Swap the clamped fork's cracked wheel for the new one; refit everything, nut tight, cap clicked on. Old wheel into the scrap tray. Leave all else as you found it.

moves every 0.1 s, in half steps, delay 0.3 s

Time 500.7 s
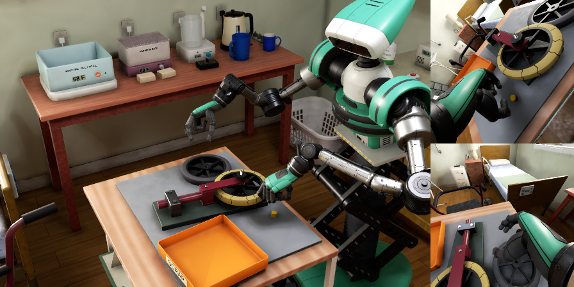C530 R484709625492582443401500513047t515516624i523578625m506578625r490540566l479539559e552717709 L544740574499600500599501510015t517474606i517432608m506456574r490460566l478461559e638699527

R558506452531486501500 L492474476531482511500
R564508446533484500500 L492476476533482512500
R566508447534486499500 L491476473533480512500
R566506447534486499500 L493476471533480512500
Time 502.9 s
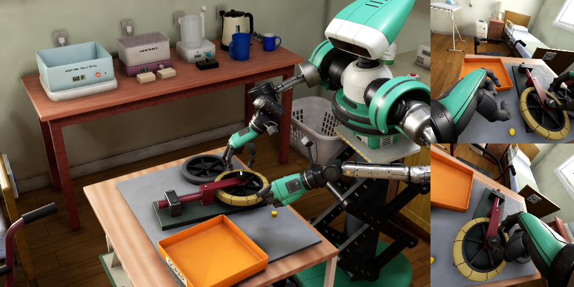C530 R518722599500600500401500486047t515516624i523578625m506578625r490540566l479539559e542699685 L535718557457567561582500557023t516479606i516427608m506456574r490460566l478461559e659677523

R503530499t500505500
R500524500t501513498i500494499m500494499r500501498l500500498
R499514502t500502500i500499500m500499500r500501500l500499500
Rt500497500r500500501
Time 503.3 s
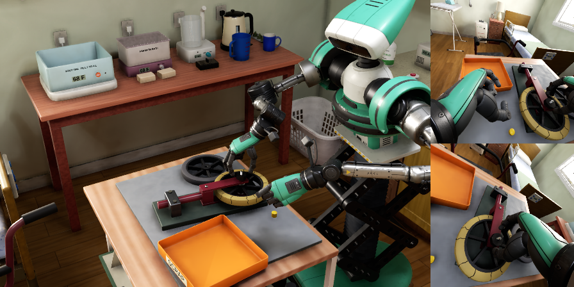C530 R519728599500600500401500486047t515516624i523577625m506578625r490540566l479539559e541698686 L535718557457567561582500557023t516479606i516427608m506456574r490460566l478461559e659677523

Rt499494501l500500501
Rt500501500i500498500m500498500
Rt500504500i500495500m500496500
Rt500505500m500496500
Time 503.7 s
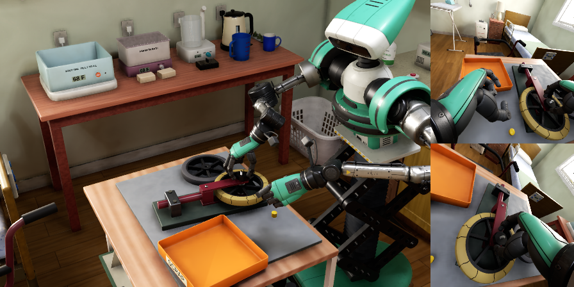C530 R519731599500600500401500486038t515521624i523574625m506575625r490541566l479539559e542700687 L535718557457567561582500557023t516479606i516427608m506456574r490460566l478461559e659677523

Rt500504500i500495500m500496500
Rt500504500i500495500m500496500
Rt500499500i500499500m500496500
Rm500496500
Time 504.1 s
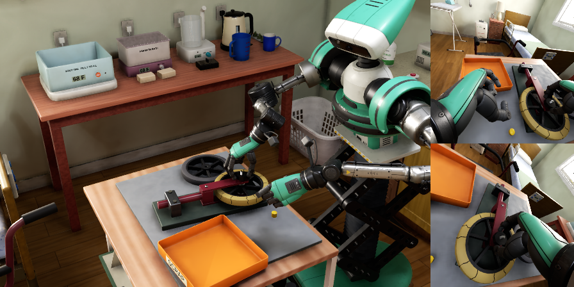C530 R519731599500600500401500486034t515522624i523571625m506572625r490540566l478539559e542700687 L535718557457567561582500557023t516479606i516427608m506456574r490460566l478461559e659677523

Rt500501500i500498500m500501500
Rt501514497i499492498m500495498r500500498l500500499
R503500499t502524494i499487497m500491497r500500497l501500497
R503500499500496500500t502524493m500489496
R500500500500466500500i498487496r500500497
R500498500500434500500t502523493i498486496m499488496r500500497l501501498
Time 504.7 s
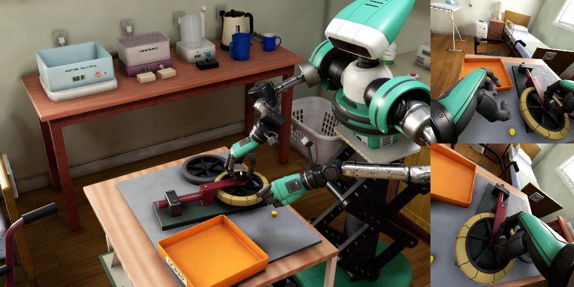C530 R518731599500600500401500486030t515524624i524569626m506569625r490540566l478539559e542700687 L535718557457567561582500557023t516479606i516427608m506456574r490460566l478461559e659677523

R500498500500416500500t500526491i498485496l501500498e491490568
R501498498497412501500t497529489i498483495m500488495r500500497l500500498
R502498497497412501500t493531488i499482494r500500497l500500498
R502498497497412501500t491531488i499481494l500500498
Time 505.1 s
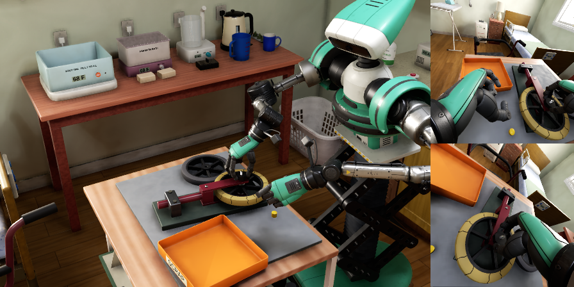C530 R518731600500600501406500465026t520526624i523568625m506566624r490540562l479539556e541700692 L535718557457567561582500557023t516479606i516427608m506456574r490460566l478461559e659677523

R502496497500412500500t491530488r500501497l500501498
R501496498500412500500i498483495m500486495l500501498
R500496500497412501500t502530489m500485494
R499496502497418501500t503524493i498489497m500488496
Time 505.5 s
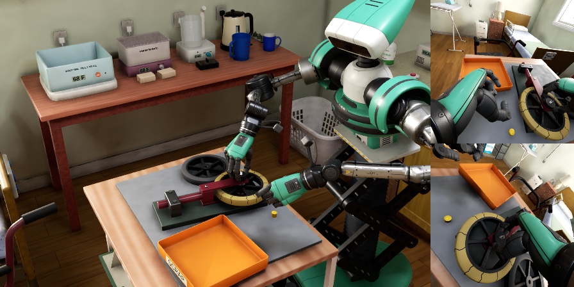C530 R519732599500600500443500418026t517526624i524568625m506567625r490540559l479540553e540698703 L535718557457567561582500557023t516479606i516427608m506456574r490460566l478461559e659677523

R497496501497446501500t502508498i499497499m500496499
Rt501500500i500501500m499500500r500500501l500500501
Rt500499500i500501500m499501500
Rt499499500i500502500m500502500
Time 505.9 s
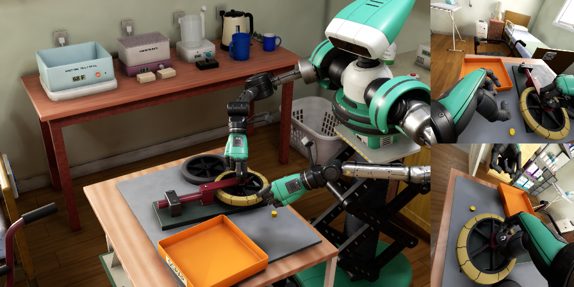C530 R519732599500600500500500400026t512526624i525566625m507568625r490541557l478541552e539696703 L535718557457567561582500557023t516479606i516427608m506456574r490460566l478461559e659677523

R500498500t499499500i500502500m500503500
Rt499495500i499506500m500506500r500500501l500499501
Rt501489500i499510500m500510500r500500503l500500502
Rt502491500m500508500r500500504l501498503
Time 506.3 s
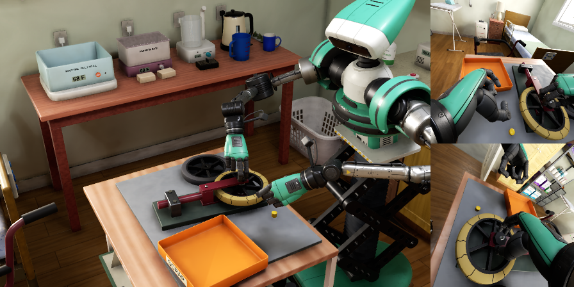C530 R519731599500600499510499400032t513523624i525569626m506570625r490541558l478541552e539696702 L535718557457567561582500557023t516479606i516427608m506456574r490460566l478461559e659677523

Rt502495500m500504500l501498503
Rl501498503
Rr500500502l500500502
Rl500500502
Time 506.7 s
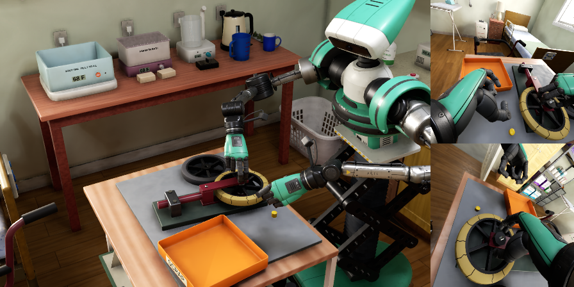C530 R518731599500600499510499400050t514514624i524578626m506579625r490540561l478539555e539696702 L535718557457567561582500557023t516479606i516427608m506456574r490460566l478461559e659677523

Rr500500502
Rr500500502l500500502
Rr500500502
hold
R498500496
R484500473502502501500
R472500451500504500500e494484443
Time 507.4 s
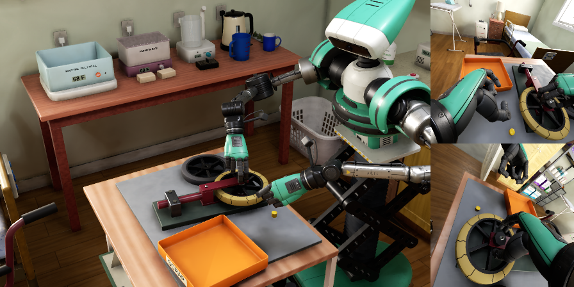C530 R519731599500600500510500400051t515514624i524579626m506579625r490540565l478538559e539696702 L535718557457567561582500557023t516479606i516427608m506456574r490460566l478461559e659677523

R477500444500506500500
R494498451500506500500t500505500
R520500463500506500500t502508500
R537500476t504509500
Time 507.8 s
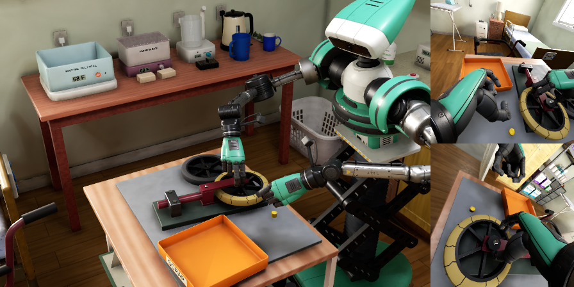C530 R515731593500600500508500400056t515508624i524579626m506579625r490540566l478538559e539695696 L535718557457567561582500557023t516479606i516427608m506456574r490460566l478461559e659677523

R547498495500506500500t507508500
R548500515500506500500t511504501
R531502533500508500500t510497501
R507502543t507493501
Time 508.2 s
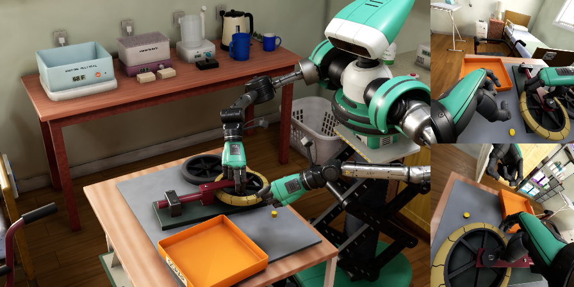C530 R518731586500600500505500400046t508518623i524579626m506579625r490540566l478538559e539694690 L535718556457567561582500557023t516479606i516427608m506456574r490460566l478461559e659677523

R481502540500506500500t503491501
R462500528498506499500t499491501
R451500509500508500500t494490501
R448500495500506500500t489491501
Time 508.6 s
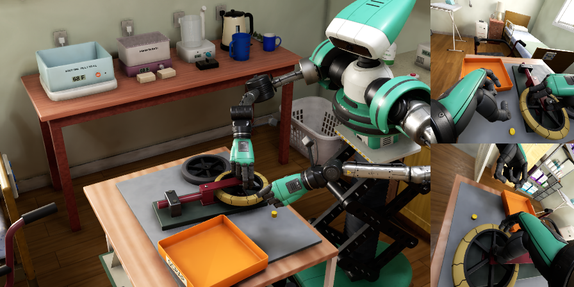C530 R523731592500600500501500400043t521522624i524579626m506579625r490540566l478538559e539695696 L536718557457567561582500557023t516479606i516427608m506456574r490460566l478461559e659677523

R458502477499506502500t485497500
R479502462499504502500t484508500
R509502461500504500500t489513500
R534500470500506500500t494516500
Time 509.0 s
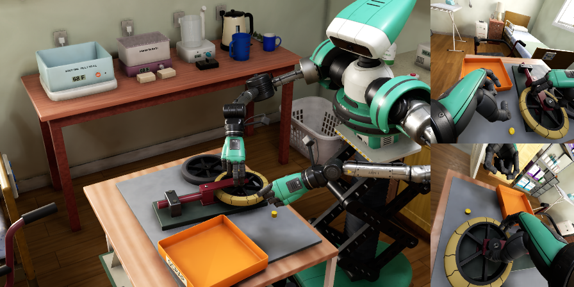C530 R515731593500600500496500400063t525501624i524579626m506579625r490540566l478538559e539695696 L536718557457567561582500557023t516479606i516427608m506456574r490460566l478461559e659677523

R546500487t501516500e499500509
R549500506497506501500t509513500
R535500527500508500500t511504501
R516502541t511496502
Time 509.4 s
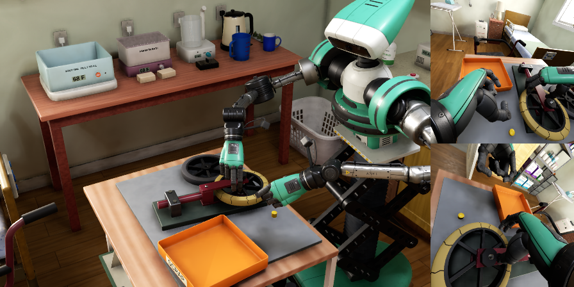C530 R516731587500600501492501400052t501512623i524579626m506579625r490540566l478538559e539694691 L535718557457567561582500557023t516479606i516427608m506456574r490460566l478461559e658677523

R489502543500506500500t509490502
R466504537501508498500t505484502
R450506522501508498500t499480503
R443506506500506500500t492478503
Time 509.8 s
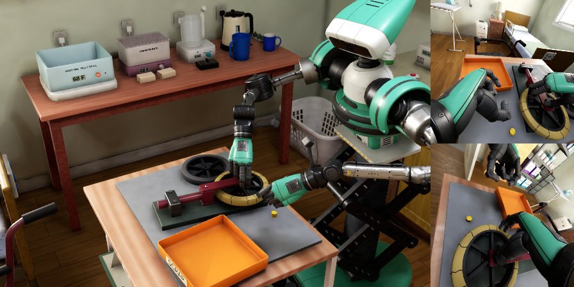C530 R522730591499600500489500401034t517531622i524579626m506579625r490540566l478538559e539694696 L536718556457567561582500558023t516479606i516427608m506456574r490460566l478461559e659677523

R453506488502506501500t485477502
R464506479501506503500t476479502
R484506477501506503500t470483501 L494502501500500500500
R504506483501504503500t467489501
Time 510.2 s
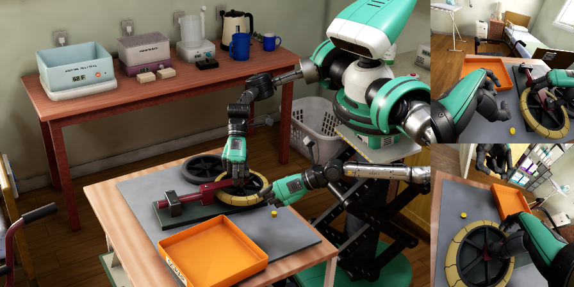C530 R516730591501600499485500401044t540521622i524579626m506579625r490540566l478538559e539694697 L536718556457567561582500558023t516479606i516427608m506456574r490460566l478461559e659677523

R520506499501502503500t466495500
R527506513501502503500t468500499 L496500502
R518506531502502501500t472503498
R504506541500502500500t477503497
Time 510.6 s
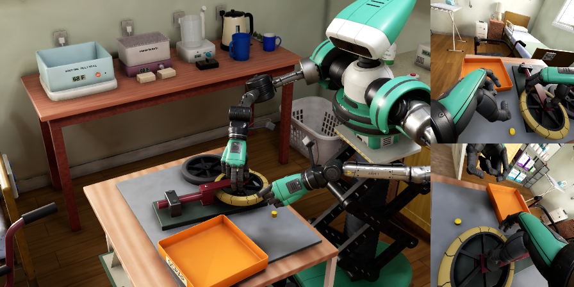C530 R517730586501600500479500402061t529503624i524579626m506579625r490540566l478538559e539694692 L536718556457567561582500557023t516479606i516427608m506456574r490460566l478461559e659676523

R480504545500504500500t481502497
R459504540499504502500t483500497
R443504525499504502500t483503497e497490515
R446504503500502500500t490509498
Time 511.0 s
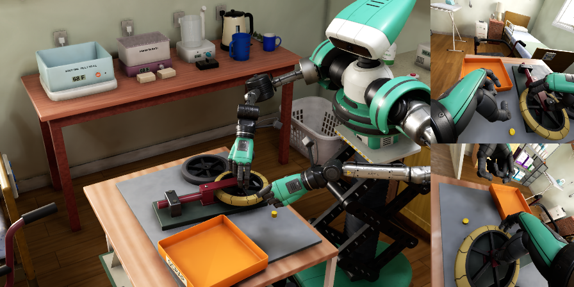C530 R522730590501600500476500403053t514511624i524579626m506579625r490540566l478538559e539695696 L536718556457567561582500557023t516479606i516427608m506456574r490460566l478461559e659677523

R464500481500504500500t507505501
R485498469500504500500t515503503
R506496466500504500500t516502503
R524498470500506500500
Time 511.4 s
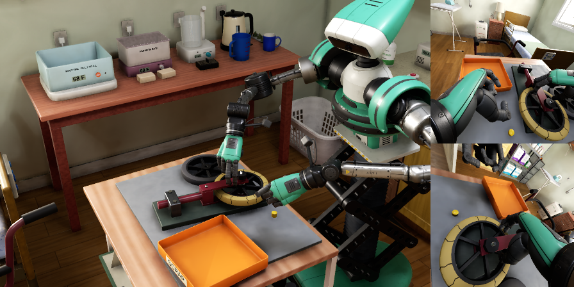C530 R512731594500600500472500404052t497512622i524579626m506579625r490540566l478538559e538694699 L535718557457567561582500557023t516479606i516427608m506456574r490460566l478461559e658677523

R538500482500506500500t507501500
R547500497500506500500t510499501
R543500519500506500500t511494501
R526502536500508500500t509489501
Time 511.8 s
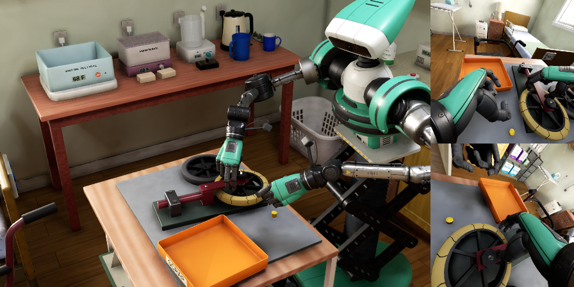C530 R513730588500600500469500405047t507517624i524579626m506579625r490540566l478538559e539693693 L535718557457567561582500557023t516479606i516427608m506456574r490460566l478461559e659677523

R496504546t504488501
R473504542500506500500t499489500
R458502527500506500500t495491500
R451502509500506500500t494495500
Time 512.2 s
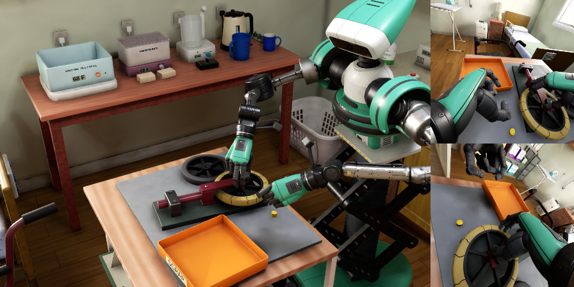C530 R520730590500600500465500406045t521519624i524579626m506579625r490540566l478538559e539694696 L536718556457567561582500557023t516479606i516427608m506456574r490460566l478461559e659677523

R457502489500506500500t490502500
R471502471500506500500t491509501
R497502460500504500500t492513500
R519502460499506502500t497515500
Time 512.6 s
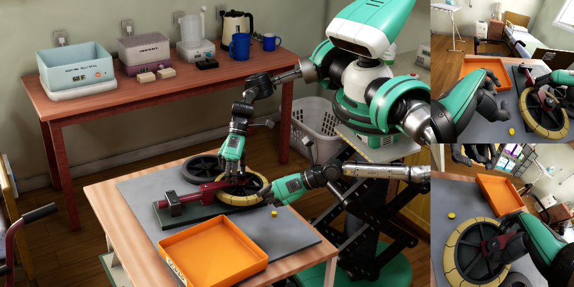C530 R513730595500600500461500408063t523501624i524579626m506579625r490540566l478538559e539694700 L535718557457567561582500557023t516479606i516427608m506456574r490460566l478461559e659677523

R539502473499506502500t503515500e499498487
R549502491500506500500t509512501
R543502514500506500500t512503501
R530502534500508500500t511495502
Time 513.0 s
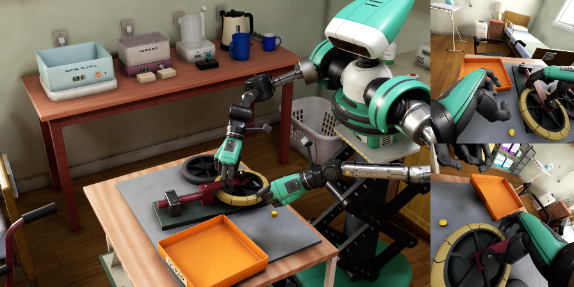C530 R512730588500600500458500409052t504512623i524579626m506579625r490540566l478538559e539694693 L535718557457567561582500557023t516479606i516427608m506456574r490460566l478461559e658677523

R512504558t507490502
R499504571t502486502
R493502555t497485501
R495502526t494488500
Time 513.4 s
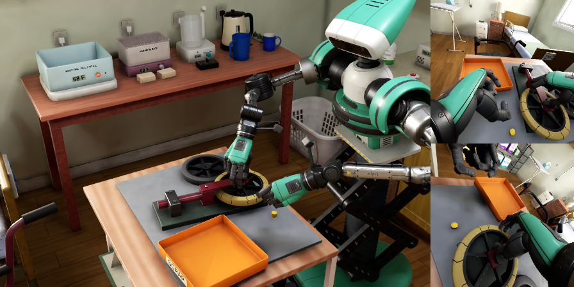C530 R519730590500600500455500411037t519528623i524579626m506579625r490540566l478538559e538694695 L535718556457567561582500558023t516479606i516427608m506456574r490460566l478461559e659677523

Rt496496500
Rt496501500
hold
hold
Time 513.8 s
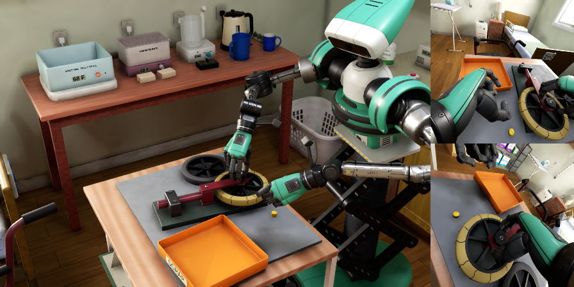C530 R519730599500600500454500411053t518512624i524579626m506579625r490540566l478538559e539695705 L535718557457567561582500557023t516479606i516427608m506456574r490460566l478461559e659677523

Lt501501501i500499502
Rt500501500 Lt501505509i498493510
Lt502516516i498481516
Lt499526516i499474514
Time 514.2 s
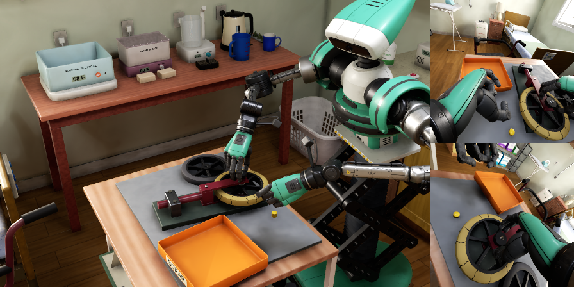C530 R519730599500600500454500411051t515513624i524579626m506579625r490540566l478538559e539695704 L535718557457567561582500557023t516479606i516427608m506456574r490460566l478461559e659677523

Lt499527508i501480506
Lt498517502
Li501496498
Lt499503499
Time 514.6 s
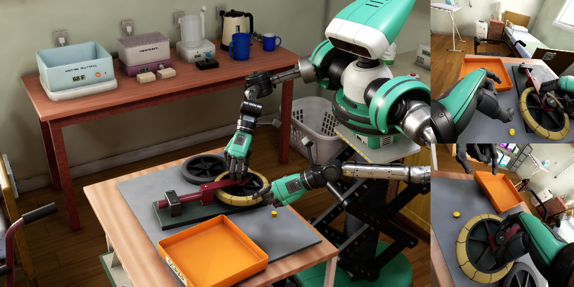C530 R519730599500600500454500411050t515514624i524579626m506579625r490540566l478538559e539695704 L535718557457567561582500557055t517499624i514402625m506456574r490460566l478461559e659677523

hold
hold
hold
hold
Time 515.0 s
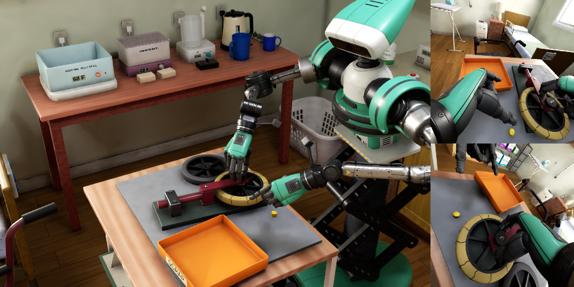C530 R519730599500600500454500411050t515514624i524579626m506579625r490540566l478538559e539695704 L535718557457567561582500557068t515511623i515399625m506456574r490460566l478461559e659677523

Ri500499500
R501500503500498500500t500501500
R501500503500496500500t500506500i499497500m500497500l501501500
R501500503500496500500t500502500i500498500m500498500
Rt500505500i500495500m500495500
R500498500t500504500i500495500m500495500
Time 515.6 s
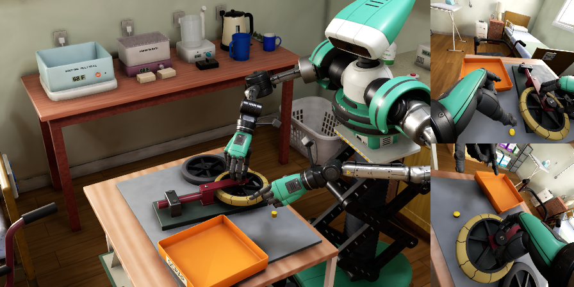C530 R519730599500600500455500411050t515514624i524579626m506579625r490540566l478538559e539695705 L535718557457567561582500557069t515512623i515399625m506456574r490460566l478461559e659677523

Ri500494500m500495500
Rt500504500i500494500m500495500
Rt500504500i500494500m500495500
Rt500504500i500499500m500495500
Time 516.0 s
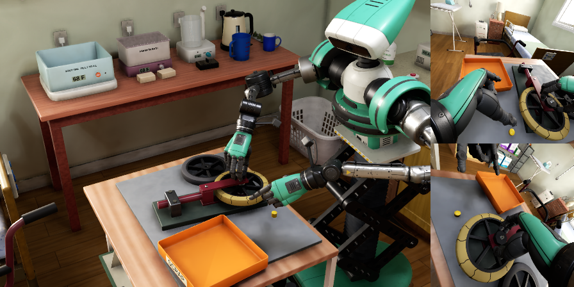C530 R519730600500600500456500410039t515520625i524573626m506574625r490540566l479539559e539695705 L535718557457567561582500557069t515512623i515399625m506456574r490460566l478461559e659677523

Rt500505500m500500499
Rt500505500m500501500
Rt500506499i499494499m500496499
Rt501513497i499489498m500491498r500500497l500500498
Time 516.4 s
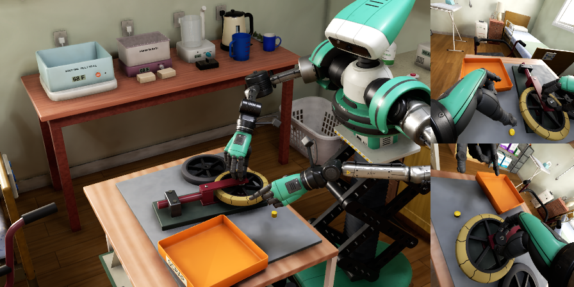C530 R519730599500600500456500410031t515524625i524570626m506570626r490540566l479539559e539695705 L535718557457567561582500557069t515512623i515399625m506456574r490460566l478461559e659677523

R500500500500494500500t501519494i498486497m500487496
R500500500500466500500m500489496l500500497
R502500501500434500500t502520494i498487497m500488497r500500497
R501498503500418500500l501500498
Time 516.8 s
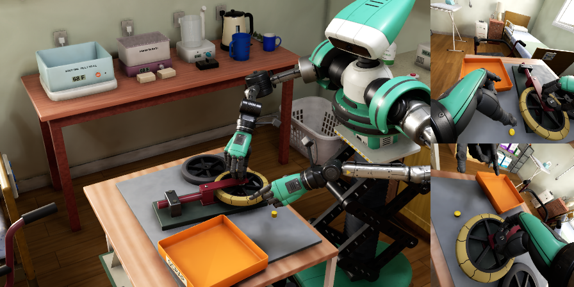C530 R519730599500600500456500410028t515526625i524569626m506569625r490541564l479539558e539695705 L535718557457567561582500557069t515512623i515399625m506456574r490460566l478461559e659677523

R502494501498420499500m499489496r500500497l501501498
R502480501498446499500
R502460501r499500497l500500498
R502442501
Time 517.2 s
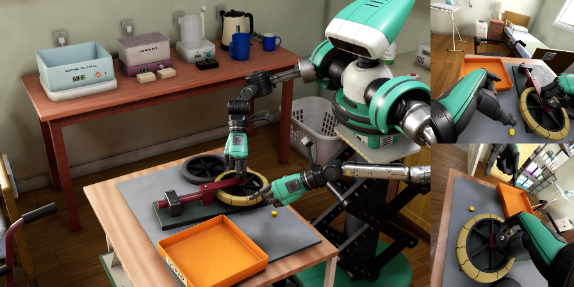C530 R519730599500600501499501400027t515526624i524568626m507569626r491540561l479539556e539694704 L535718557457567561582500558070t515512623i515399625m506456574r490460566l478461559e659677523

R496438502500502500500r500501497l500500498e492468497
R468458508500512500500e493472503
R439486513500524500500
R417510517500532500500m500490497r499501499l500501499
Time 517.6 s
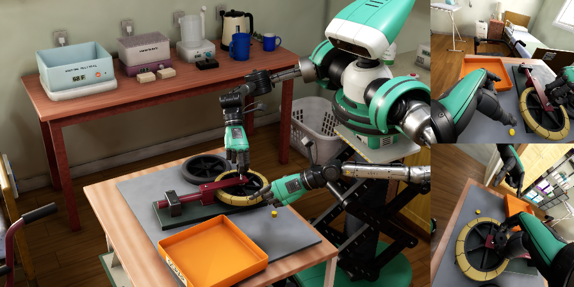C530 R519722599500600500516500401027t515526624i524568626m505568625r490540558l479540553e538692701 L535718557457567561582500557070t515512623i515399625m506456574r490460566l478461559e659677523

R406518520500536500500
R402524522500538500500
R405524521500538500500r500502499l500501499
R405526521500538500500
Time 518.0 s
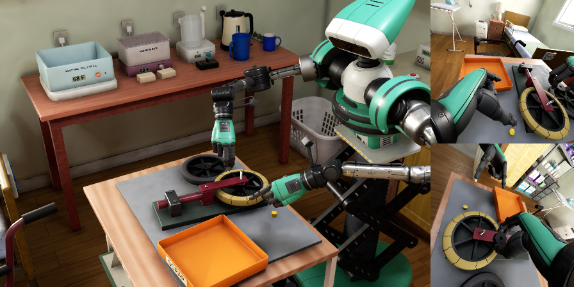C530 R506720602500600500499500400027t515526624i524568626m505568625r490542557l479541552e537688701 L535718557457567561582500557070t515512623i515399625m506456574r490460566l478461559e659677523

R403524520499538502500
R403526520501540503500
R407528518502538501500
R420536517500534500500
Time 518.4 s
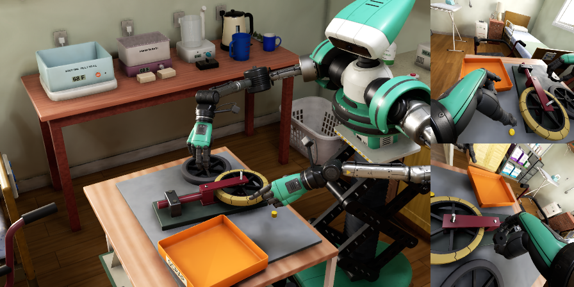C530 R486725606501600500472500404027t515526624i524568626m505568625r490543556l478542551e537688699 L535718557457567561582500558070t515512623i515399625m506456574r490460566l478461559e659677523

R437544512499528502500
R458554509501518503500
R478558505
R489562502
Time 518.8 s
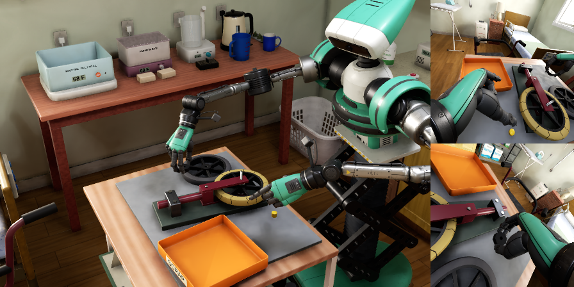C530 R468731610501600500449501414027t515526624i524568626m505568625r490543556l478542551e537687692 L535718557457567561582500558070t515512623i515399625m506456574r490460566l478461559e659677523

R497562501
R500558500e507516490
R500548500
R500532500
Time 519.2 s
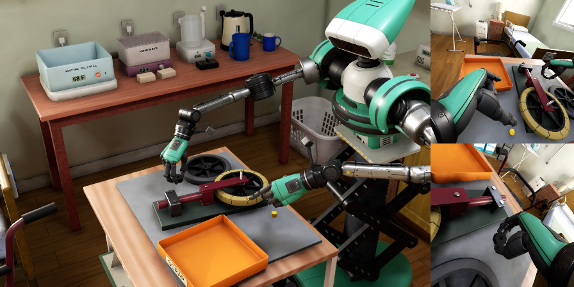C530 R463743611500600500445501417027t515526624i524568626m505568625r490543556l478542551e538690687 L535718557457567561582500557070t515512623i515399625m506456574r490460566l478461559e659677523

R501516498t502516496i499490498m500493498
R500504500t501505499i500497499m500497499
Rt500499500i500501500m500501500
Rt500499500i500502500m500501500
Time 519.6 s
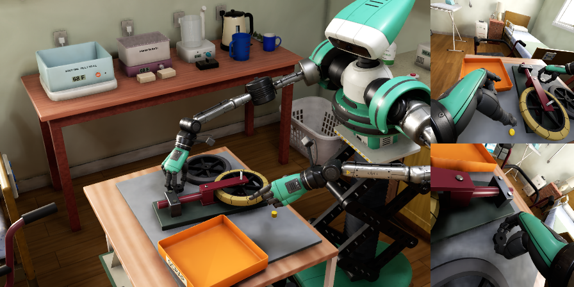C530 R463752611500600500445500417027t515526624i524568626m505568625r490543556l478542551e539693685 L535718557457567561582500557070t515512623i515398625m506456574r490460566l478461559e659677523

Rt500499500i500502500m500502500
Rt500498500i500503500m500503500
Rt500495500i500506500m500506500r500499501l500499501
Rt500494500i500506500m500506500r500499502
Rt500496500m501504500r500498506l501498505
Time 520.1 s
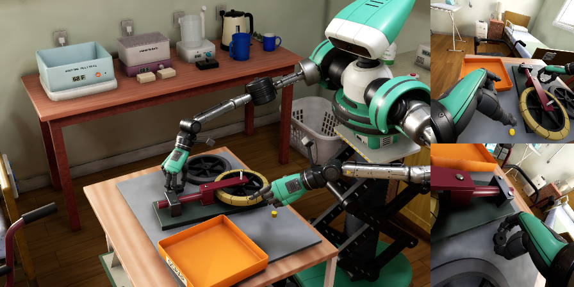C530 R463752611500600500445500417032t515523625i524570626m505570626r490543556l478542551e540693684 L535718557457567561582500557070t515512623i515398625m506456574r490460566l478461559e659677523

Rr500499504l501499503
Rr500498507l501499506
Rr500499505l500499504
Rl500499504
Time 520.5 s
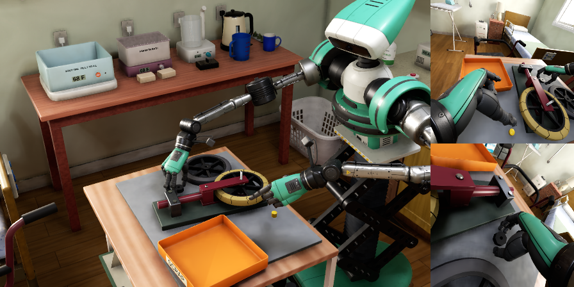C530 R463753611500600500445500417043t515518625i524576626m506576626r490542559l478540554e540693684 L535718557457567561582500557070t515512623i515398625m506456574r490460566l478461559e659677523

Rr500500502
hold
hold
hold
hold
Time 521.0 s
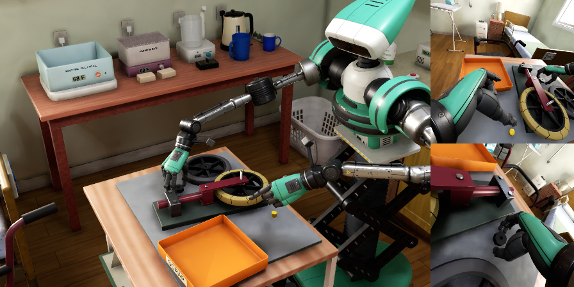C530 R463752611500600500445500417044t515518625i524576626m506576626r490540566l478539559e540693684 L535718557457567561582500557070t515512623i515398625m506456574r490460566l478461559e659677523

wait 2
R500478500
R500452500
R500420500
R504404501
R512402496
R523418491500496500500t500498500i500501500m500502500
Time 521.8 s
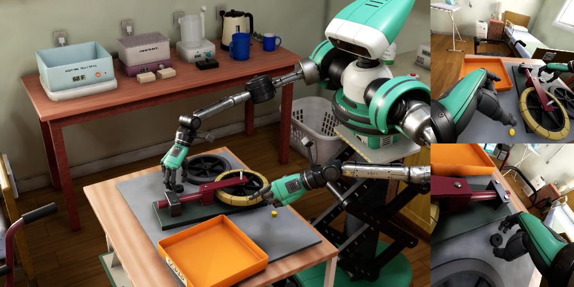C530 R463746611500600500445500417044t515518625i524576626m506576626r490540566l478539559e539691686 L535718557457567561582500557070t515512623i515398625m506456574r490460566l478461559e659677523

R530442486500484500500t500497500i500503500m500503500
R537462484500470500500e497486505
R546478480500460500500e499492502
R553484477500458500500e500498500
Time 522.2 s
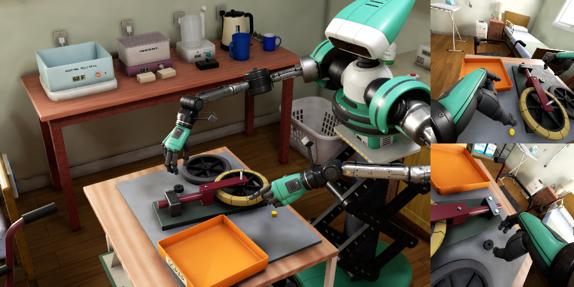C530 R466728610499600500446500416045t515517625i524577626m506577626r490540566l478539559e537686690 L535718557457567561582500557070t515512623i515398625m506456574r490460566l478461559e659677523

R559492476499460497500
R561492473498460499500
R561492473500460500500
R561492473500460500500
